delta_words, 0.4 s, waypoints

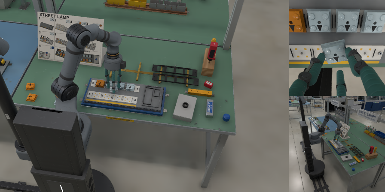R -127 1346 1213, 0 97 -24, 82 14 56, 50. Base. Camera 1453, 3 76 65, 100 -3 0

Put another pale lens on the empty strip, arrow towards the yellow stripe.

R right 71 down 10 near 39 tipnear 2 cw 12 tipright 1 close 6
